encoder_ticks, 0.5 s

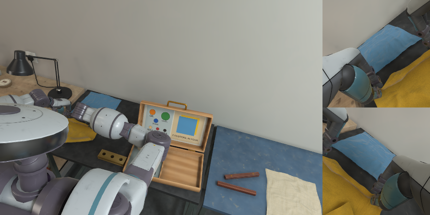R joints 80 8 -85 91 28 -84 79, 683 216 53, 0 0 -100, 100 6 0, 0, tips 20 46 154, 30 63 155, 6 63 154. L joints 52 65 -48 102 56 -50 22, 699 404 54, 1 -1 -100, -98 21 -1, 0, tips 19 -46 154, 30 -62 155, 6 -62 154. Torso joints 525. Base. Camera -163 -361 1096, 73 13 -67, 25 -97 8
2960,2142,1083,3085,2365,1093,2950,0,20,46,154,30,63,155,6,63,154,2643,2792,1506,3207,2682,1476,2303,0,19,-46,154,30,-62,155,6,-62,154,525,0,0,2048

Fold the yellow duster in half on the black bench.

2968,2161,1089,3155,2378,1059,2980,0,25,78,141,28,41,145,7,54,149,2627,2843,1521,3267,2711,1482,2329,0,25,-78,140,29,-42,146,7,-52,149,526,0,0,2048
